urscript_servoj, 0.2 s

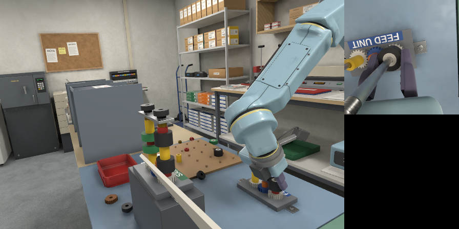R joints -5 52 -10 85 -19 87 -32, 558 -6 54, -49 0 -87, -1 100 0, 31. Torso joints 534. Camera 981 324 344, -42 -88 -22, -89 45 -8
servoj([-0.0948, 0.9032, -0.1736, 1.4810, -0.3296, 1.5251, -0.5641])
rq_move(146)
set_torso([0.534])

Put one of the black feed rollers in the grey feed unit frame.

rq_move(94)
